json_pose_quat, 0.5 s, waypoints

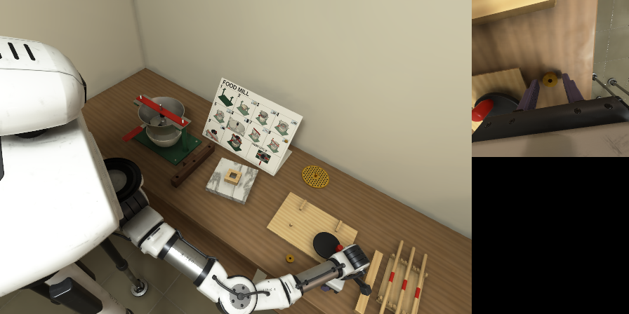R 752 -389 808, 0 0 -100, -89 -46 0, 46. Base. Camera 267 -420 1786, 38 52 -77, 86 -51 8
{"arm": {"position": [0.752, -0.389, 0.808], "rotation": [0.001, -0.856, 0.518, 0.001], "gripper": 0.046}, "base": [0.000, 0.000, 0.000]}

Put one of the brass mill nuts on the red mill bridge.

{"arm": {"position": [0.752, -0.389, 0.796], "rotation": [0.000, -0.853, 0.522, -0.003], "gripper": 0.006}}
